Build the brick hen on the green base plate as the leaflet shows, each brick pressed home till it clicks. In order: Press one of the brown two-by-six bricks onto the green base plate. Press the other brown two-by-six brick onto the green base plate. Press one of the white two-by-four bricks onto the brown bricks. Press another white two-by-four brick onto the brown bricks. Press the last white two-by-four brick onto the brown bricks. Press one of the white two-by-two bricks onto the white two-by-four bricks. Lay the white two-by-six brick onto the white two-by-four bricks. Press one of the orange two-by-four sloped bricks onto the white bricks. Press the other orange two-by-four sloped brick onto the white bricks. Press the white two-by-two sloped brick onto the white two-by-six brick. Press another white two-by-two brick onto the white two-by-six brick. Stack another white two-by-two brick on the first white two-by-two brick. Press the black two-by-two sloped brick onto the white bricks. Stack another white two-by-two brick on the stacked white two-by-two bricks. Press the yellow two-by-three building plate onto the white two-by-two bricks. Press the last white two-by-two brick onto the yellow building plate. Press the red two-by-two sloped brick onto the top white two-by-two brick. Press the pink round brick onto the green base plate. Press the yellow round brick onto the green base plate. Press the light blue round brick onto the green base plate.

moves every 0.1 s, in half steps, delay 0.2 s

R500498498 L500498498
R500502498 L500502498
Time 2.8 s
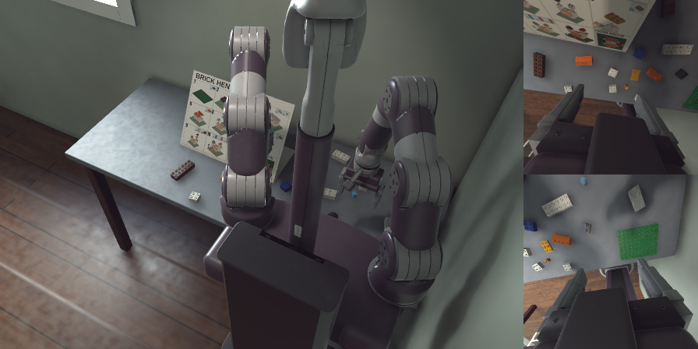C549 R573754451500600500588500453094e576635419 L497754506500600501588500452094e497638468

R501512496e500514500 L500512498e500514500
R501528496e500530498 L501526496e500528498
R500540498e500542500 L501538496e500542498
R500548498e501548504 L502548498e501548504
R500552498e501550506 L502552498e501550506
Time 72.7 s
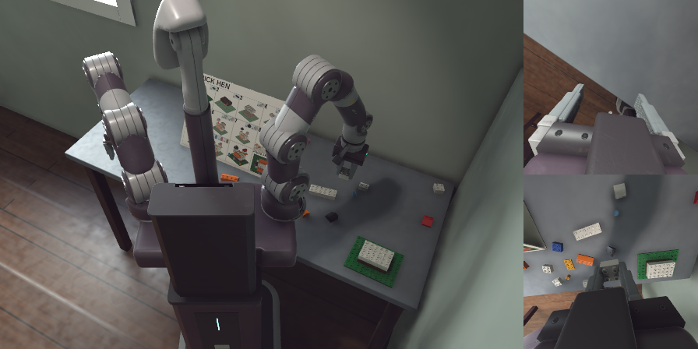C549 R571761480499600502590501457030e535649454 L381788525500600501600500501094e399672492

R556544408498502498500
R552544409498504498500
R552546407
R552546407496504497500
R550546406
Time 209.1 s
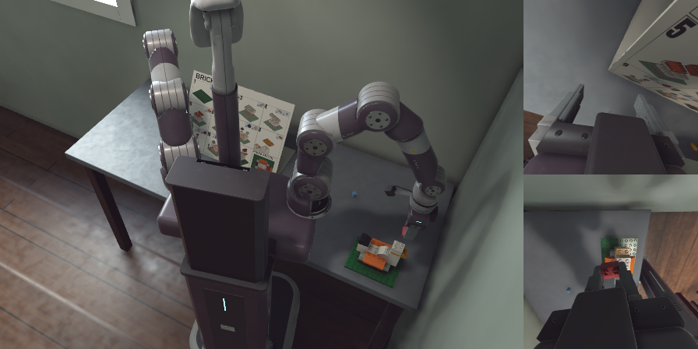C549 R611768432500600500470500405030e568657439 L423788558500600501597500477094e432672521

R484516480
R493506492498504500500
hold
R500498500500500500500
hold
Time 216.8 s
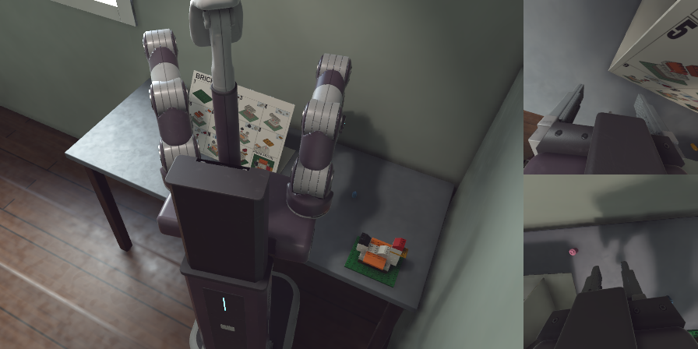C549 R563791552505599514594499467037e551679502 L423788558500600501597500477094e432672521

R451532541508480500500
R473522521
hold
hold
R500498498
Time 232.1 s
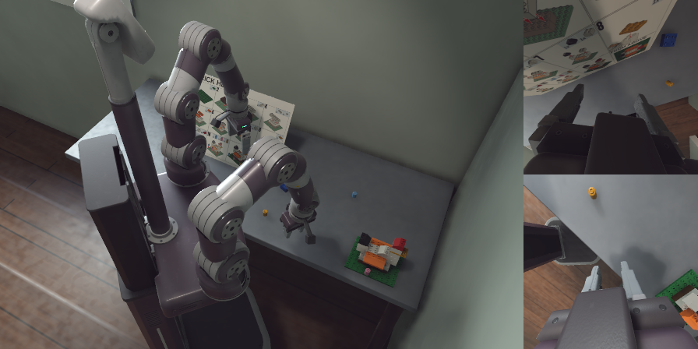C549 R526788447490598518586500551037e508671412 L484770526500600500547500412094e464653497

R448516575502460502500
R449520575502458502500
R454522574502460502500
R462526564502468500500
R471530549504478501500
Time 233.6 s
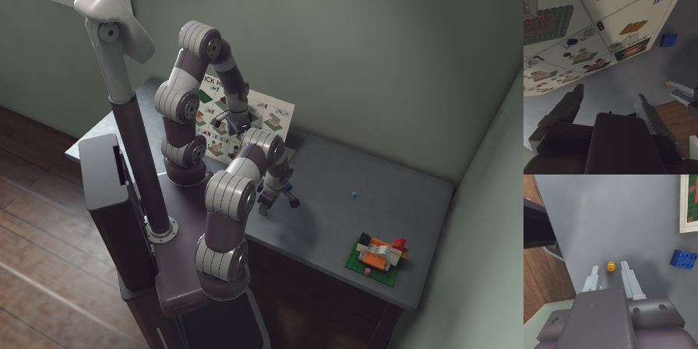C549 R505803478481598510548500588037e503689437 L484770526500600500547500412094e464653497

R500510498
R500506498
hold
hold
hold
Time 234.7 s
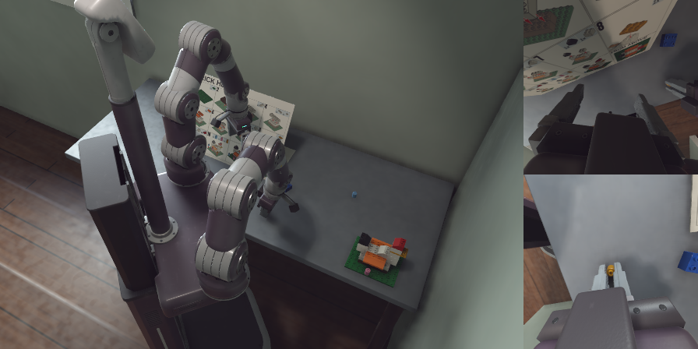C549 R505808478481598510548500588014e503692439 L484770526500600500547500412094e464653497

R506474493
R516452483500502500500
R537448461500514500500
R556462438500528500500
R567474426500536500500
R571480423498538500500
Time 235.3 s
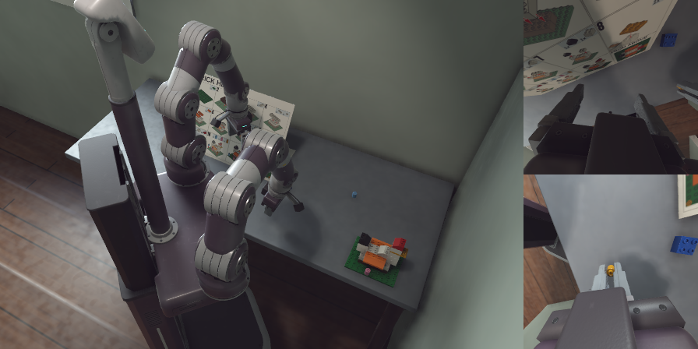C549 R511800473482598512554499584014e504686434 L484770526500600500547499412094e464653497

R572482421498538500500
R570482421498538500500
R570484421498538500500
R572484421498538500500
R574484421498538500500
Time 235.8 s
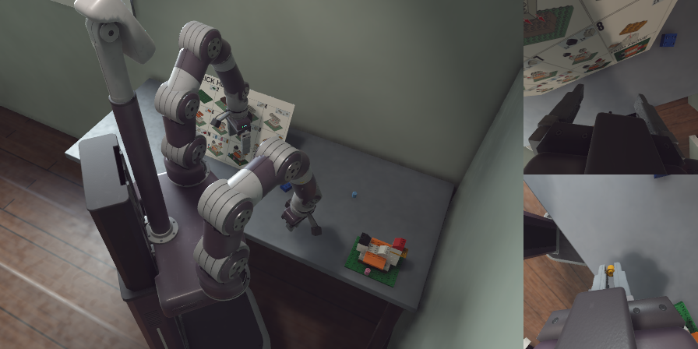C549 R529795454486597518579499562014e512679419 L484770526500600500547499412094e464653497

R576484422498540500500
R575486426498540500500
R577488426496538499500
R580492429496538497500
R583494434498538498500
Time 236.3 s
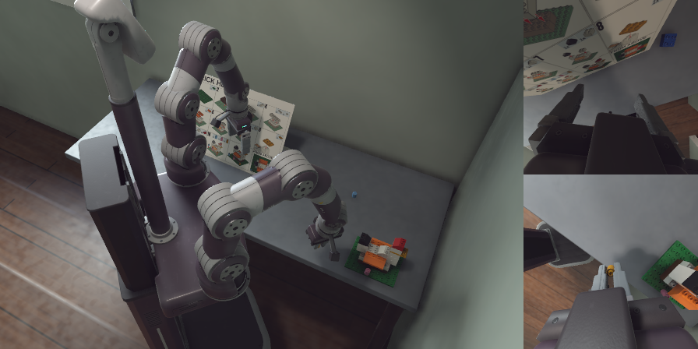C549 R549791435492597522595500532014e520676406 L484770526500600500547500412094e464653497

R588498439498538500500
R592500444498538500500
R596500451498540498500
R601498458498540498500
R601498468500538498500
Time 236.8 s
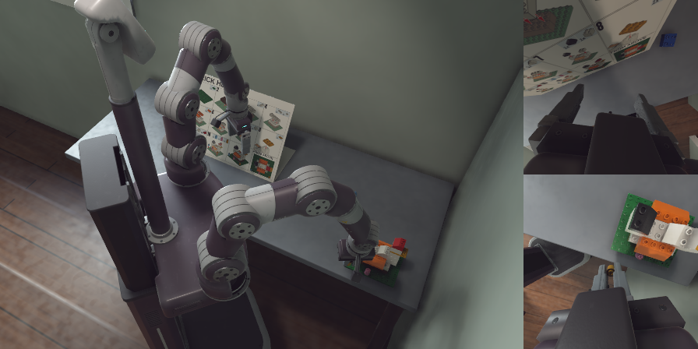C549 R572790419500598522600501499014e530678397 L484770526500600500547500412094e464653497

R604502473500538498500
R599512476498538498500
R588526480498538498500
R553544489500528498500
R522552494500518498500
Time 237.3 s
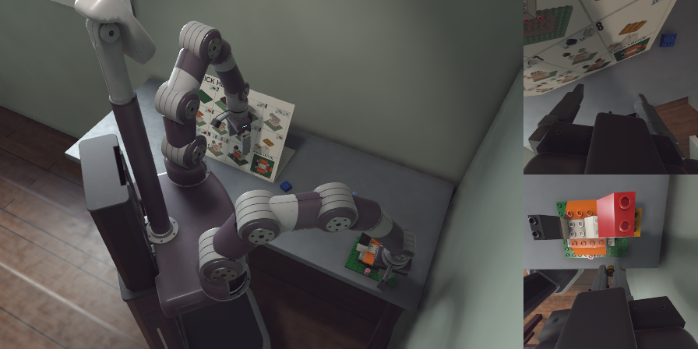C549 R597792412507598520594501466014e542687393 L484770526500600500547500412094e464653497

R502536498500510498500
hold
R498500500
hold
hold
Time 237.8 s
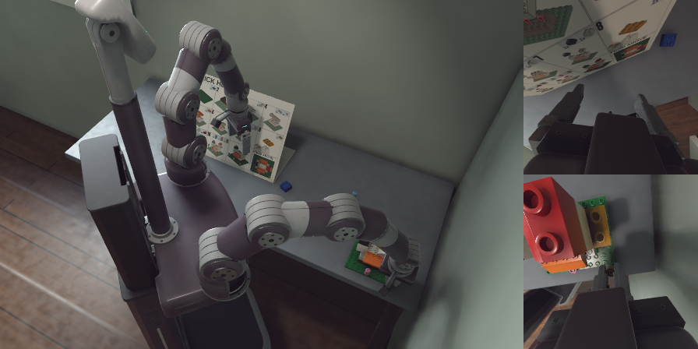C549 R602801412510598519589500455014e547696393 L484770526500600500547500412094e464653497

R504508501
R507516504
R507514506
R505508507500502498500
R501506504
R500506502
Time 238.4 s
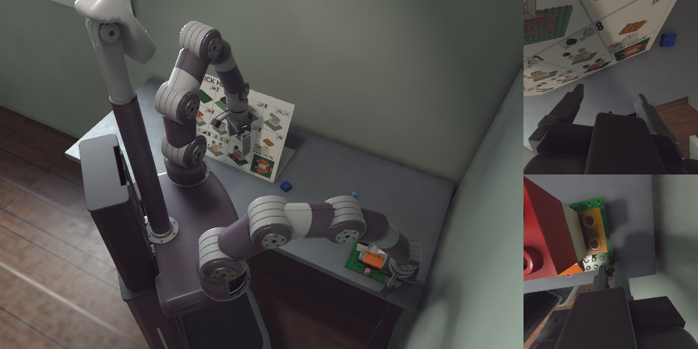C549 R604803412509598519589500455014e549699393 L484770526500600500547500412094e464653497

R500506500
R500506500
R500504500
R498500502
R496500501
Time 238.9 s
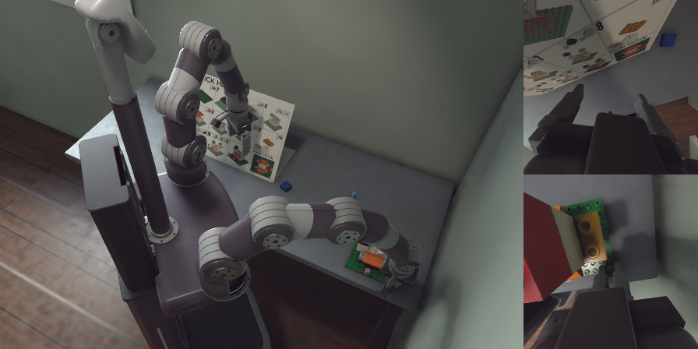C549 R604805413510598519589500454014e549701394 L484770526500600500547500412094e464653497

hold
R496498497
R497500495
R501500496
R502500498
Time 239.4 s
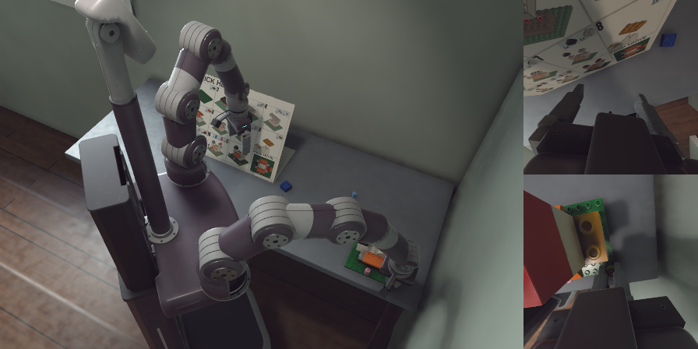C549 R604806413510598519589500454014e549701394 L484770526500600500547500412094e464653497

R502504500
R498508502
R498508502
R498508502
hold
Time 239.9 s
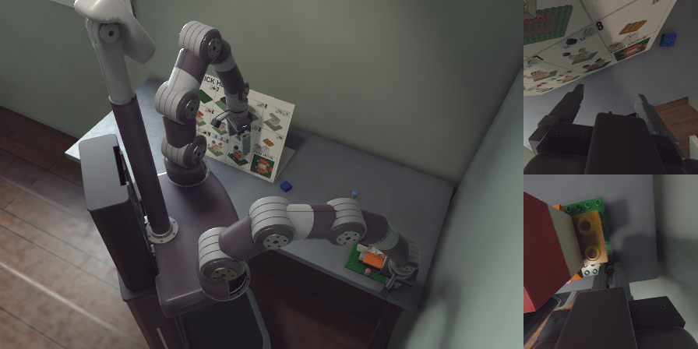C549 R604806413510598519589500454014e549701394 L484770526500600500547500412094e464653497

hold
R498504502
R498502500
R496500499
hold
hold
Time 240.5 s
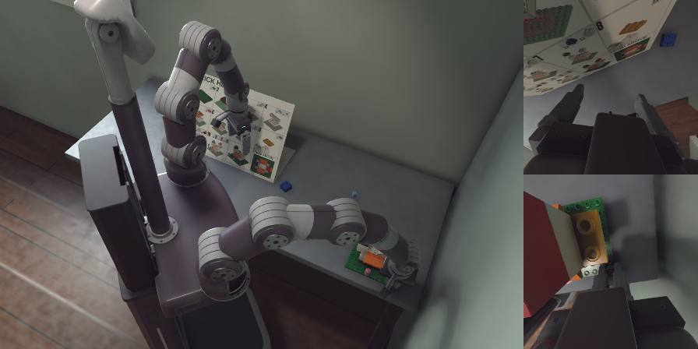C549 R604807413510598519589500454014e549702394 L484770526500600500547500412094e464653497

R498500500500500500513
hold
hold
hold
hold
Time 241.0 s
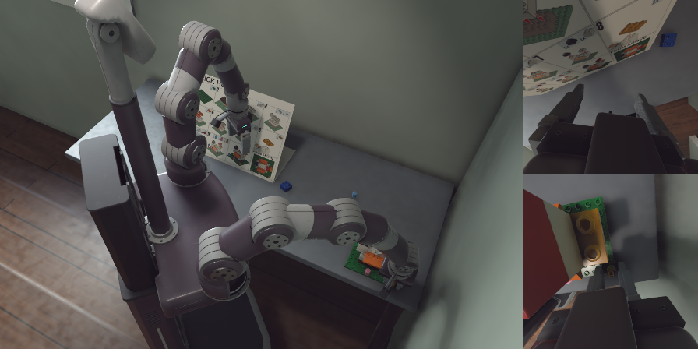C549 R604807413510598519589500454027e549702394 L484770526500600500547500412094e464653497

hold
R490472488 L523502480500498500460
R483446474498502502500 L551508462500496500460
R470434449491508506500 L573512446500496500460
R456438427481514512500 L585514438500496500476
R446440415476518515500 L591514435500496498500
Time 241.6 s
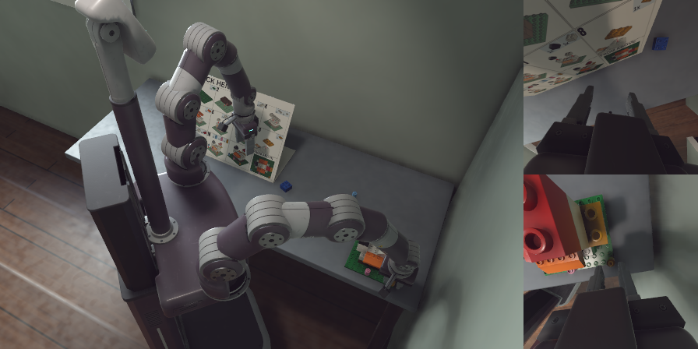C549 R602800409510598518588500453027e547696392 L491772521500600500549500413054e467653496

R445442411476520515500 L595516436500494498500
R443444410483522511500 L598518441498494498500
R443446410490522508500 L603520448498494498500
R443448412495520505500 L605522457
R445448413497520504500 L608524461499494496500
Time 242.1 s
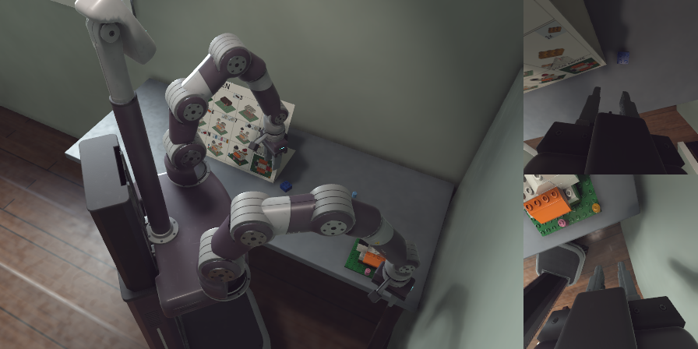C549 R589785388502600501579499439027e539680386 L515776505499600501553501415037e482658490

R444452415500520502500 L611526468499494496500
R446456417500518502500 L612528474501494494500
R452464427498516502500 L616530483504494489500
R463472443498514502500 L614530491507494485500
R476482468 L616530500510496484500
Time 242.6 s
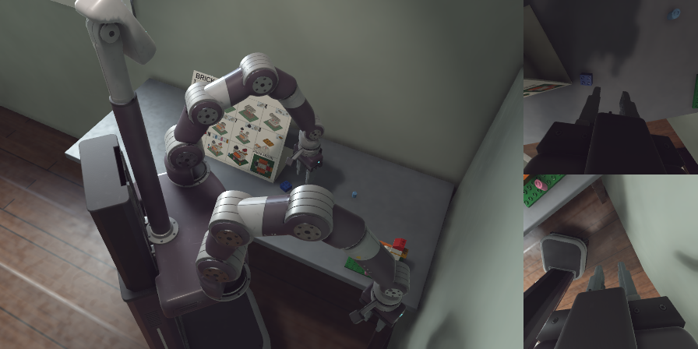C549 R576773366501600501568500427027e527669376 L544783496500600501557501418037e501669486

L615532506510496484500
R496496499 L614532510510496482500
R498498500 L608534510512494484500
L586536508509496488500
L560536506506498489500
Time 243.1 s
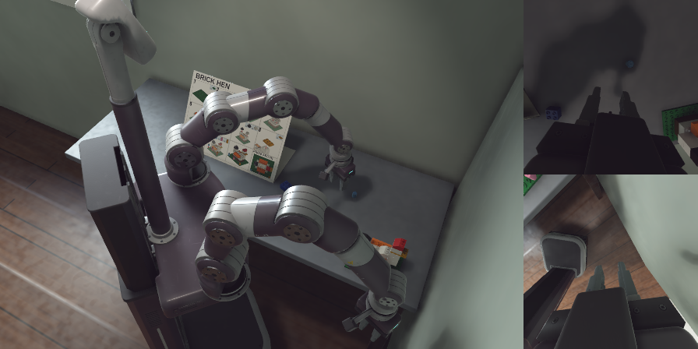C549 R572771360500600500564500424027e522666373 L574792497512599510561500421037e515686484

L532522505
L512506502
hold
hold
hold
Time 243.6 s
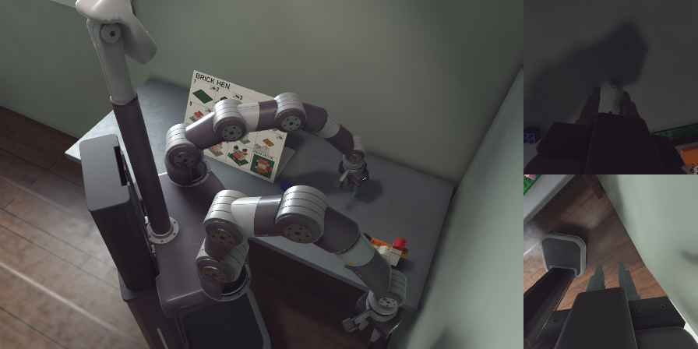C549 R572771360500600500564500423027e522666373 L585798498517598513563500422037e521698483

hold
hold
R495496503 L499498504
hold
R498498502
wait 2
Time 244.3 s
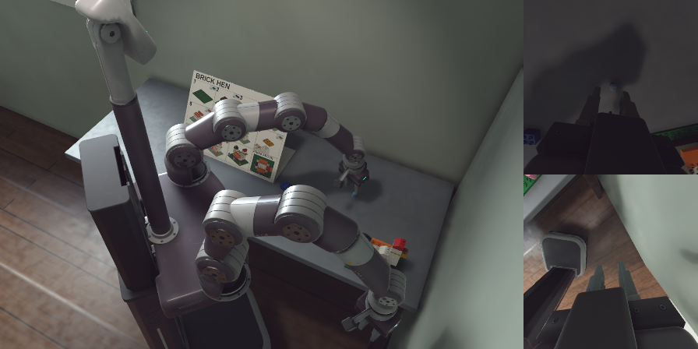C549 R572771360500600500564500424027e522665373 L585798498517598514562500422037e521698483

L506516499
L512532501
L510538500
L504530501
L498522500
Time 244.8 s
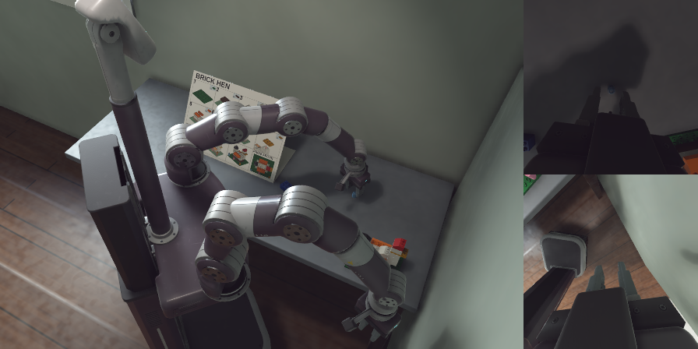C549 R572771360500600500564500424027e522666373 L587802498517598514562500422037e522702483

L498514502
L498508502
L498504502
L498502500
hold
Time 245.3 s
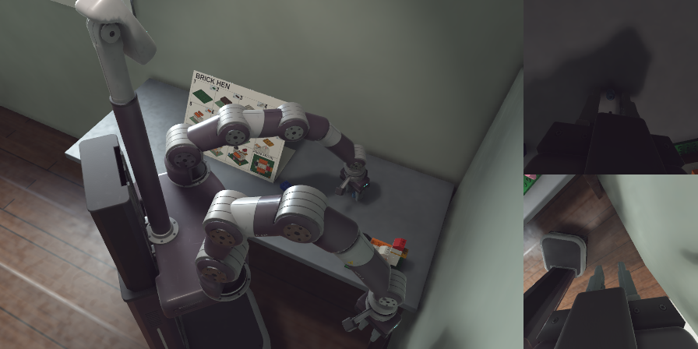C549 R572771360500600500564500424027e522666373 L587807498517598514562500422037e524707483

hold
L498498502500498500463
hold
L498498502500500500500
hold
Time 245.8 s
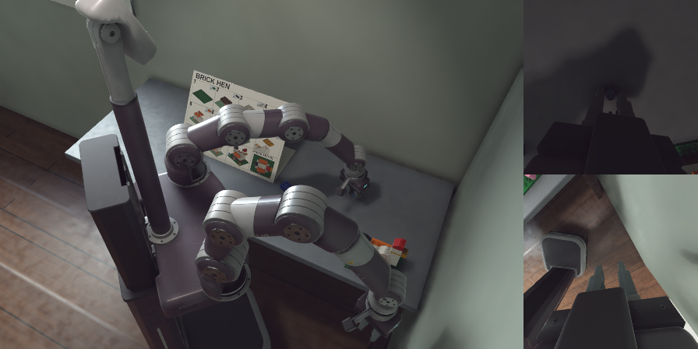C549 R572771360500600500564500424027e522666373 L587807498517598514563500422014e524707483

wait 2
L492472490
L483452476500498500500
L464452446500492500500
L445472419500486500500
L436484407500482500500
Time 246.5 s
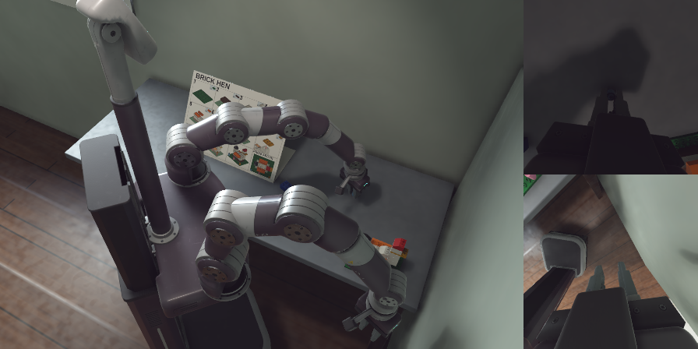C549 R572771360500600500564500424027e522666373 L586803496517597514563500422014e522702482

L436490405500482502500
L441492400500482502500
L446494399500482502500
L451496394498482500500
L457498393498482500500
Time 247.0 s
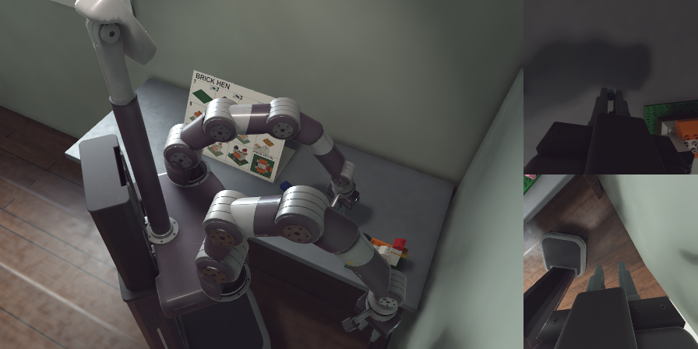C549 R572771360500600500564500424027e522666373 L572798473515597517574500432014e516690467

L466498389500482502500
L479498387500482502500
L504500393498482500500
L526502403498482500500
L538510428498486500500
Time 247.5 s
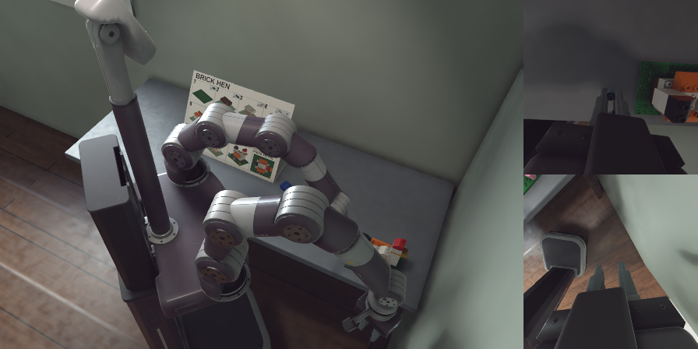C549 R572771360500600500564500424027e522666373 L563798444512597519584500445014e512690449

L537520452498492498500
L521516478498496498500
hold
hold
hold
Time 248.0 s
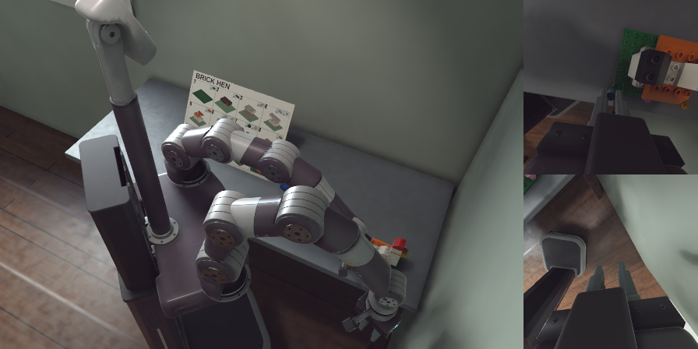C549 R572771360500600500564500424027e522666373 L570801428510598520589500455014e515702440

hold
hold
L503504495
L508510491
L509510494
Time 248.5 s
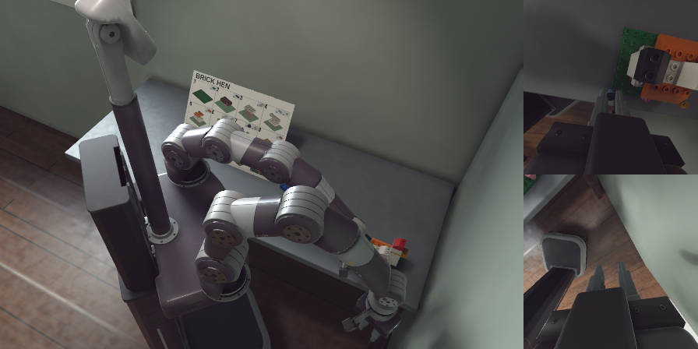C549 R572771360500600500564500423027e522666373 L570801427510598519589500455014e515702440

L506506499
L504504501
L502506502
L502508502
L500506500
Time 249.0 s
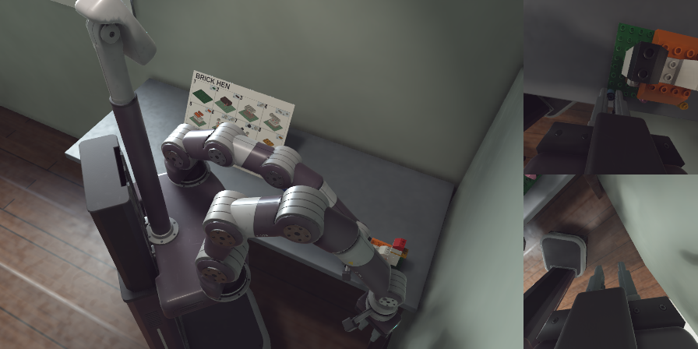C549 R572771360500600500564500424027e522666373 L572804426510598519589500455014e516706440

L498504502
L497500504
L495500505
L493500503
L494500499
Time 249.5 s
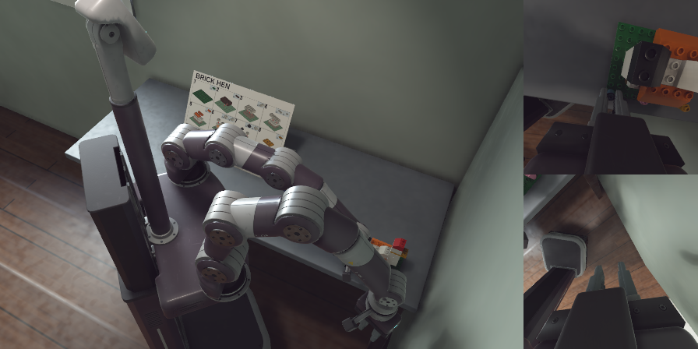C549 R572771360500600500564500424027e522666373 L573805426510598519589500455014e516708440

L499498496
L500498498
L502498500
L500502502
L497506504
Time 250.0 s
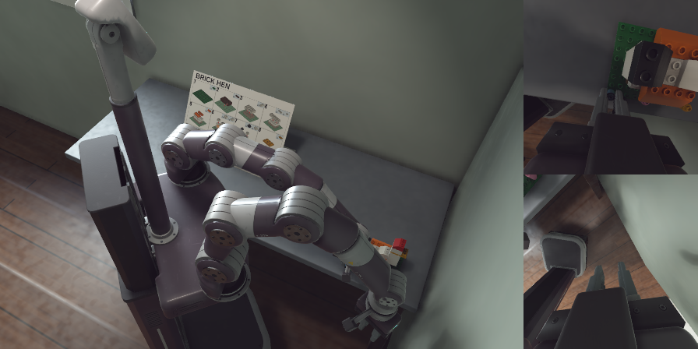C549 R572771360500600500564500424027e522666373 L572805426510598519589500455014e516708439

L497508504
L497508504
hold
hold
L497504504
L497502504
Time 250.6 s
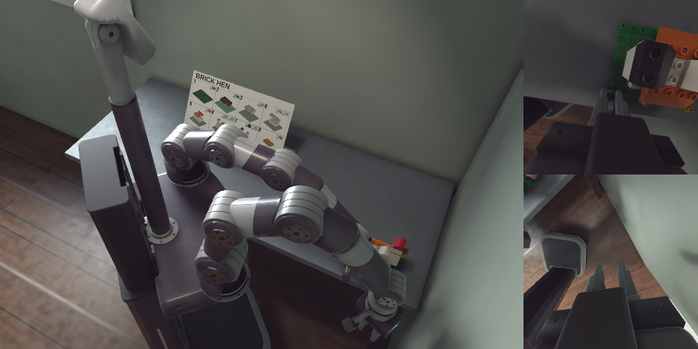C549 R572771360500600500564500424027e522666373 L573806426510598519589500455014e516709440

L498500502
hold
L498498502
hold
hold
L498498502500500500513
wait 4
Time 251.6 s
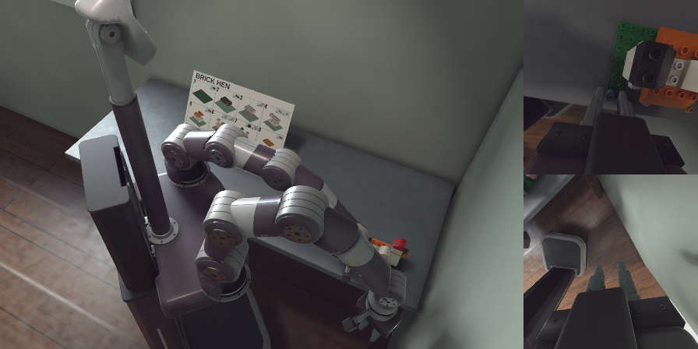C549 R572771360500600500564500424027e522666373 L573806426510598519589500455027e516709440

hold
R498498502500500500540 L489472494
R498498502500500500540 L477448483498500502540
R496496501500500500540 L458438467486500507540
R496498501500500500526 L442442455475500513540
R498498502 L431446449472500515527
L426448446477500512500
